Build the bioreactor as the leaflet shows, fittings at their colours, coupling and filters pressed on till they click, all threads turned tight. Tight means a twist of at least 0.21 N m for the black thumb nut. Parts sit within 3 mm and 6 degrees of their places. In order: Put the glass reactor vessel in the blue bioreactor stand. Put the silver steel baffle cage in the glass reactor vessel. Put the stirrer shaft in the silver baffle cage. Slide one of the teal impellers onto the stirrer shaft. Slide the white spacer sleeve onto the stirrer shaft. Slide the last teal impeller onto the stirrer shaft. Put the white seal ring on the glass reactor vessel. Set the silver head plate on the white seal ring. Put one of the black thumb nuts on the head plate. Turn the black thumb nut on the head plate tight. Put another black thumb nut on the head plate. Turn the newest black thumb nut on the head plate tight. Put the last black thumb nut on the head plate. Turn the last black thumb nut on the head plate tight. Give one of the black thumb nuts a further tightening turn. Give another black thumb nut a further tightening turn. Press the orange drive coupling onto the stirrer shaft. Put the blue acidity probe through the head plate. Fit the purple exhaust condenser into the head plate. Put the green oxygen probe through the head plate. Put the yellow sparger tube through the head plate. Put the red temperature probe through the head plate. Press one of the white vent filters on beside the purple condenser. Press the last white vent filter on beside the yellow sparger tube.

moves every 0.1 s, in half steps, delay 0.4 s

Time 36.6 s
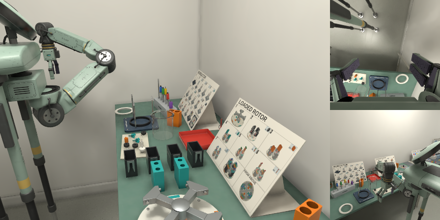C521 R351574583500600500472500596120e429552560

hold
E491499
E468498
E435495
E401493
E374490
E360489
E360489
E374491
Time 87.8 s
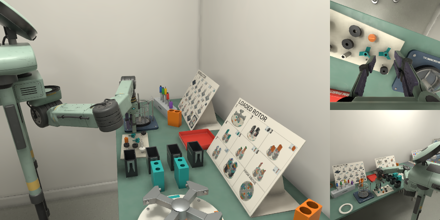C521 R456640551500600500453500588047e449585461

hold
R500500500500500500486
hold
hold
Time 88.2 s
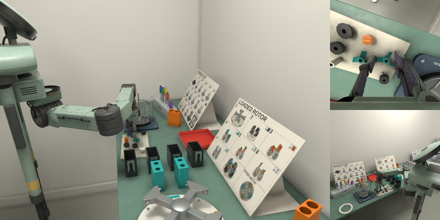C521 R456649551500600500453501589048e449589461

hold
hold
hold
R500500500500500500494
hold
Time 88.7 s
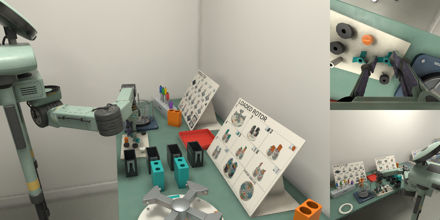C521 R456649551500600500453501589039e449589461

hold
hold
R506474505502502501500
R517448514500504500500
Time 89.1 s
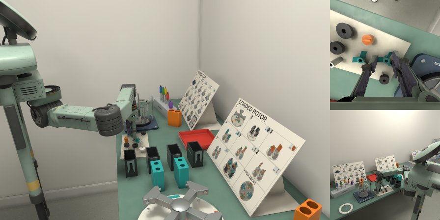C521 R456649551500600500453501589038e449589461

R533424533500510500500
R545410549500514500500
R548400561500516500500
R544396569500516500500
R534396574501516498500
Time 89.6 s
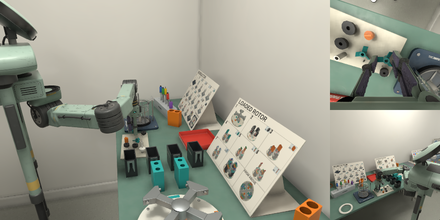C521 R458642553500600500455500590038e450587462

R526398577500516497500
R514404583500518497500
R507410585500518500500
R500432568500514500500
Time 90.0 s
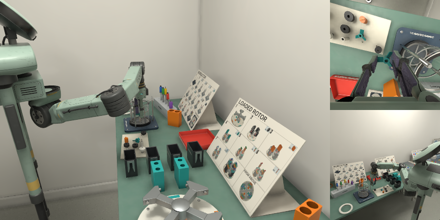C521 R468621566499600500466500594038e454576475

R497456547501508498500
R498478524501504498500
hold
hold
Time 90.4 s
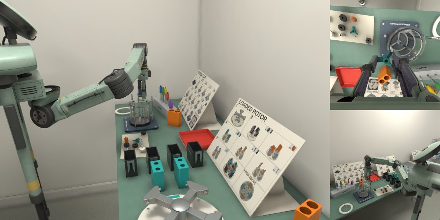C521 R471601583499600500478500598038e455564495

hold
hold
hold
hold
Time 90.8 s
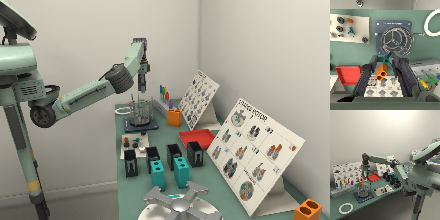C521 R470597587500600500481500598038e454561502

R490502512
R478502526
R465504538
R462506541
R471510531
R486516517
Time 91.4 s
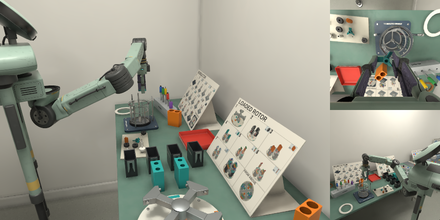C521 R469597589500600500481500598038e454561502

R495518506
R499516502
R500514500
R500512500
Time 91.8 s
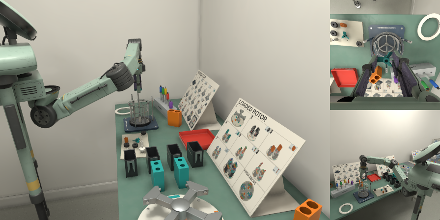C521 R462599596500600500481500598038e454560509

R500508500
hold
hold
hold
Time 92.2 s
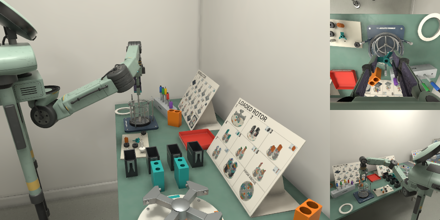C521 R462602596500600500481500598038e455562509

R500520500
R500540500
R500558500
R500566500
R500572500
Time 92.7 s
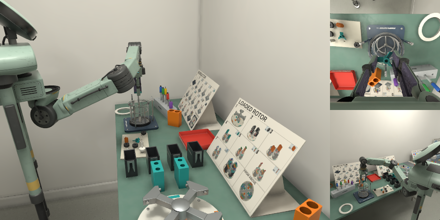C521 R462603596500600500481500598038e455562509

R500568500
R500556500
R500538500
R500518500
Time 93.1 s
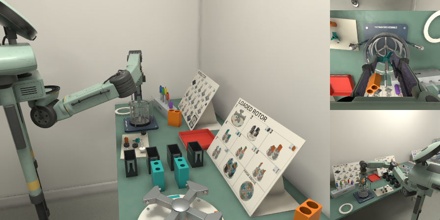C521 R462616596500600500481500598038e457568507

R500506500
R500500500
hold
R500498500500500500510
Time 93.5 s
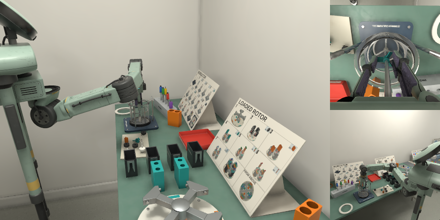C521 R462626596500600500481500598038e459573506

R500500500500500500507
R500500500
hold
hold
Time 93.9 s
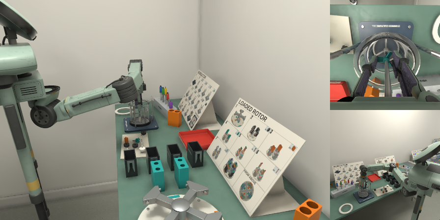C521 R462626596500600500481500598038e459573506

hold
R500476500
R500448500
R500426500
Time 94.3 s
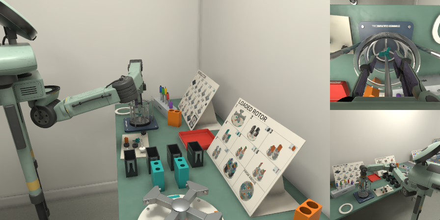C521 R462626596500600500481500598045e459573506

R500418500
R500414500
R500416500
R501420493
R502434479500500500480
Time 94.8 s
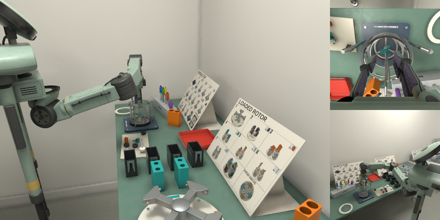C521 R462617596500600500481500598045e458569507

R506468450
R509504424
R513530404e498514404
R514542391
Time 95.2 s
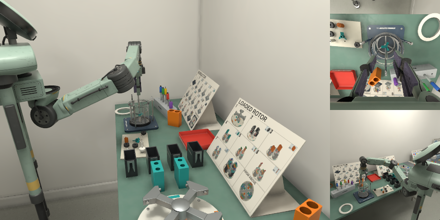C521 R462600596500600500481500598045e455561509

R513550385
R513556388499498502500
R513558395
R512564393
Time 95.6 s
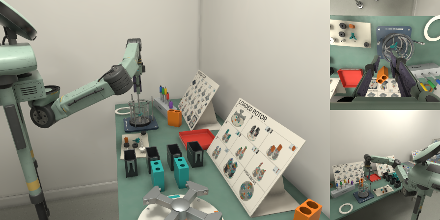C521 R464598582500600501481500598025e454561495

R513564395e454518403
R514566397e444508405
R512564400e446520415
R511560404
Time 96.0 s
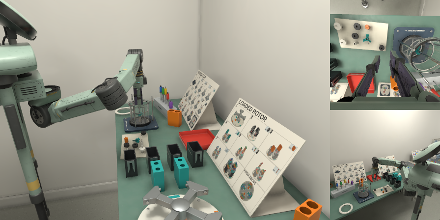C521 R467609558500600501480499598025e451570471

R509548424498498499500
R506532450
R504514477
R502504491
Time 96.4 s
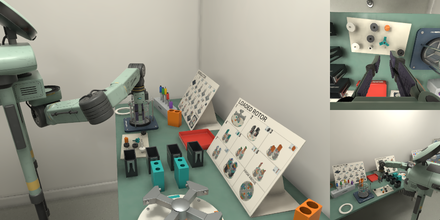C521 R469623537500600500480500598025e440575452

hold
hold
R499500502
hold
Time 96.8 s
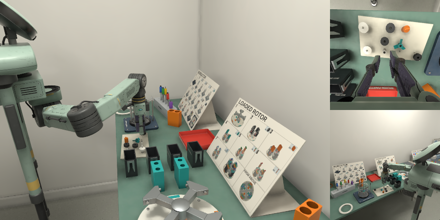C521 R471630525501600500479500598025e434580443

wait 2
R500516500
R500534500502500501500
R500550500
R500554500
R500548500
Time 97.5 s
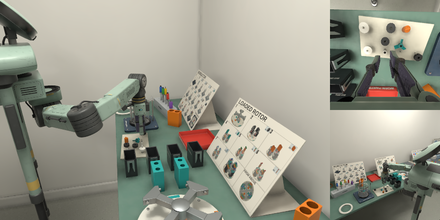C521 R470630525501600500479500598025e434580443

R498536499
R500518500500500500500
hold
hold
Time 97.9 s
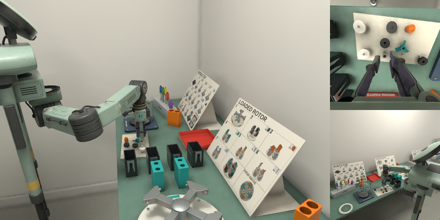C521 R471639525500600500479500598025e434585442

R500498500500500500482
hold
hold
hold
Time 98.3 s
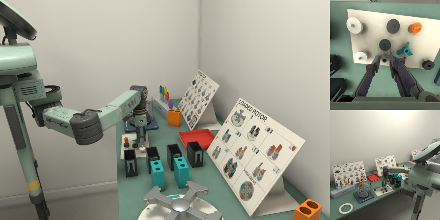C521 R470644525500600500479500598025e434587442

hold
hold
hold
hold
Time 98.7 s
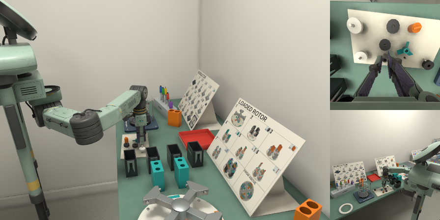C521 R470644525500600500479500598012e434587442

hold
hold
hold
hold
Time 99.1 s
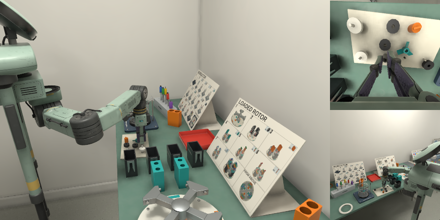C521 R470644525500600500479500598011e434587442

R500476500
R500450503
R500428513
R498420530
R496420560
R493426586
R493434601
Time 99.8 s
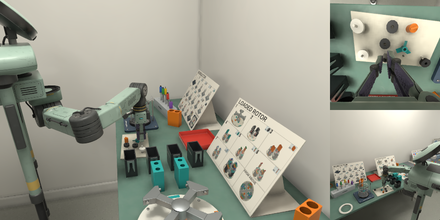C521 R470639525500600500479500598011e434584442

R493436604
R493436604
R493436601
R493436601
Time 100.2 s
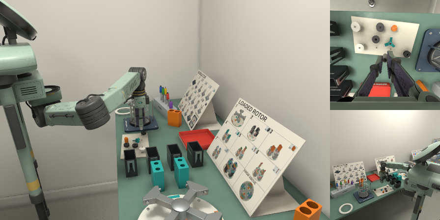C521 R470623536500600500479500598011e440575452

R493438601
R494438603
R494440597
R495454574
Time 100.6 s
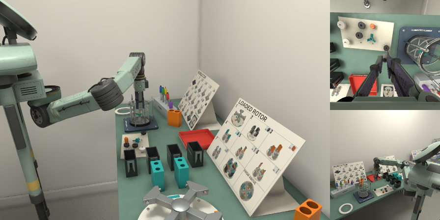C521 R468609558499600500479500598011e449566472

R497470547
R499486523
hold
hold
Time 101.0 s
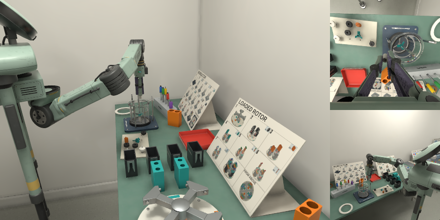C521 R467596579499600500479500598011e452558493

hold
hold
hold
hold
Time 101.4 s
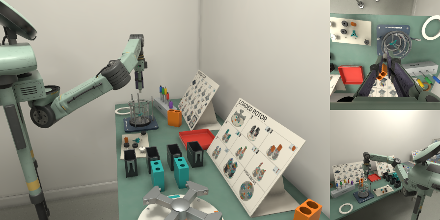C521 R466592586500600500479500598011e452556500

R494502516
R487502531
R481504547e496490541
R479504550
R483510538
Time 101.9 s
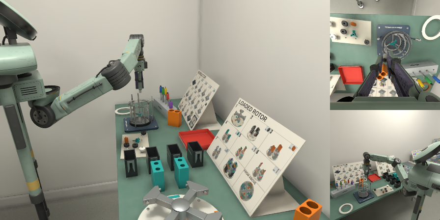C521 R466592586500600500479500598011e452556500

R490516521
R498518506
R499516502
R500514500
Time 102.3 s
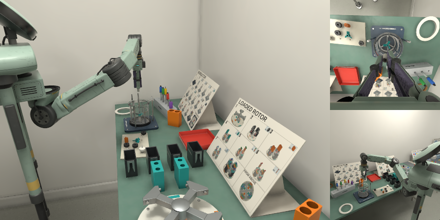C521 R462593595500600500479500598011e452555507

R500512500
hold
R500502500
hold
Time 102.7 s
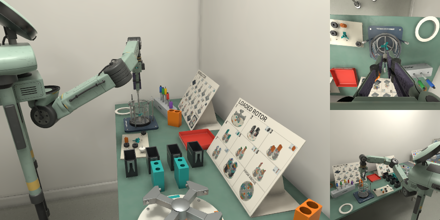C521 R462596597500600500479500598011e452556509

hold
R500524500
R500550500
R500572500
R500578500
R500584500
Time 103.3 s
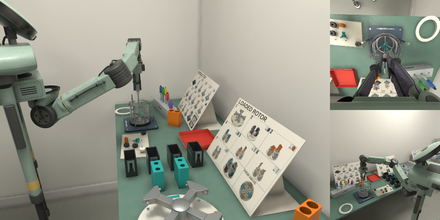C521 R462598597500600500479500598011e453557509

R500580500
R500566500
R500548500
R500524500
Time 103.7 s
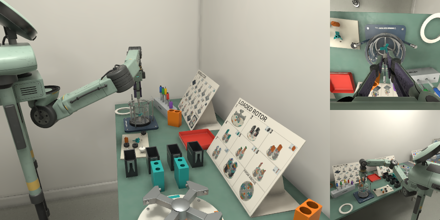C521 R461611597500600500479500598011e455563507

R500510500
R500500500
hold
R500498500500500500511
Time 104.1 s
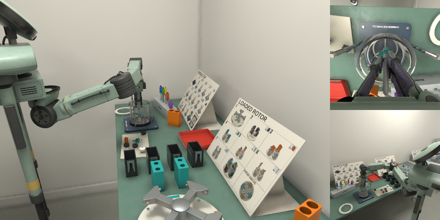C521 R462625597500600500479500598011e458569506

hold
hold
hold
hold
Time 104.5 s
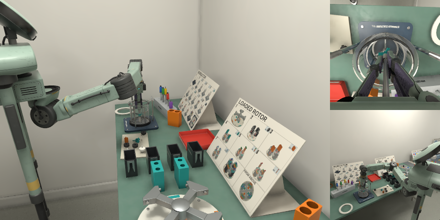C521 R462626597500600500479500598011e458570506

hold
R500474500
R500444500
R500418500
R500410500
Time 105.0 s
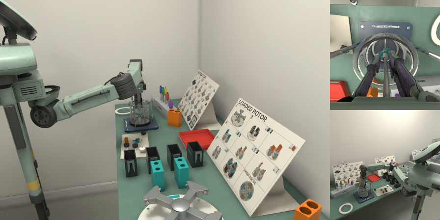C521 R462626597500600500479500598022e458570506

R500410500
R501410498
R502424491
R507446480500496500525
